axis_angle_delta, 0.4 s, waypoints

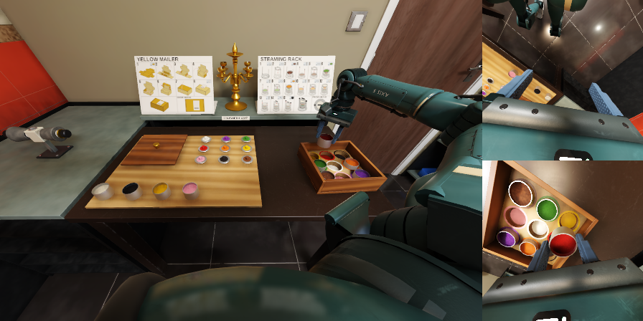R 394 -594 133, 1 1 -100, 95 31 1, 51. L 263 235 419, 0 0 -100, 0 100 0, 110. Base. Head -30 42. Camera 102 -42 485, 64 -37 -67, -50 -87 0

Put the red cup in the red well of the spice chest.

right position: -1.4 -4.1 -4.6; rotation: -0.61 0.35 0.71 0.7; gripper: 4.1
left position: 0.0 0.0 0.0
base: 0.0 0.0 0.0
head: 0.1 0.0
